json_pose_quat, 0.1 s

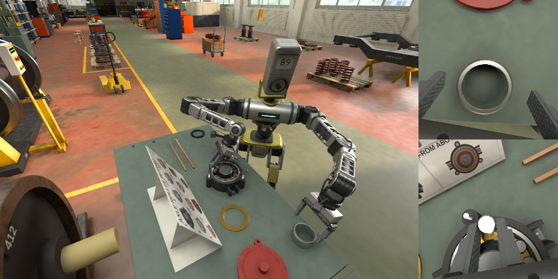R 421 -243 128, 22 -47 -86, -90 -44 1, 21. L 643 170 94, 17 -26 -95, -83 -55 0, 103. Base. Camera 1127 -95 774, -79 -19 -58, -24 97 0
{"right": {"position": [0.421, -0.243, 0.128], "rotation": [0.145, 0.818, -0.508, 0.227], "gripper": 0.021}, "left": {"position": [0.643, 0.170, 0.094], "rotation": [0.073, 0.871, -0.466, 0.138], "gripper": 0.103}, "base": [0.000, 0.000, 0.000]}

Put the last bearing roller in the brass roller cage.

{"right": {"position": [0.424, -0.229, 0.115], "rotation": [0.141, 0.819, -0.508, 0.226], "gripper": 0.018}}
